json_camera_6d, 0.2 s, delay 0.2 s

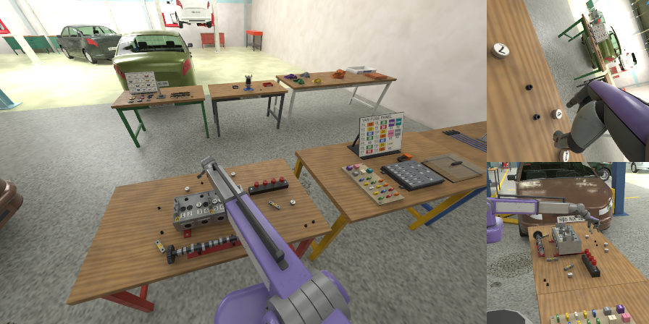R -212 70 1098, 28 56 78, -60 -53 60, 29, tips 15 14 122, 15 81 123, 6 36 87, -9 31 78, -18 33 69. Base. Camera 905, 0 -75 -67
{"arm": {"position": [-0.212, 0.070, 1.098], "rotation": [-0.750, 0.633, -0.191, -0.600, -0.529, 0.601], "gripper": 0.029, "thumb": [0.015, 0.014, 0.122], "index": [0.015, 0.081, 0.123], "middle": [0.006, 0.036, 0.087], "ring": [-0.009, 0.031, 0.078], "little": [-0.018, 0.033, 0.069]}, "base": [0.000, 0.000, 0.000]}

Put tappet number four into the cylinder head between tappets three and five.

{"arm": {"position": [-0.201, 0.057, 1.187], "rotation": [-0.652, 0.740, -0.164, -0.688, -0.487, 0.538], "gripper": 0.029, "thumb": [0.015, 0.014, 0.122], "index": [0.015, 0.081, 0.123], "middle": [0.006, 0.037, 0.087], "ring": [-0.009, 0.032, 0.077], "little": [-0.018, 0.032, 0.070]}, "base": [0.000, 0.000, 0.000]}
